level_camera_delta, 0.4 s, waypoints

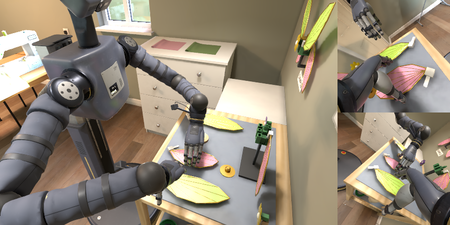R -28 576 372, 2 100 2, 38 -3 92, 96, tips 15 -15 122, 21 106 124, 4 108 124, -13 109 121, -28 107 101. L 67 644 570, -1 100 -1, 25 1 97, 96, tips 15 15 122, 21 -108 123, 4 -108 124, -12 -109 120, -28 -106 101. Base. Camera 1500, -2 60 80, 100 4 0

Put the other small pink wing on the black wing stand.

R499500500500498501500t500499500i500502499m500500500r500500500l499501500 L500537501500500499499t500500500i500499500m500500500r500500500l500499499 B500500500
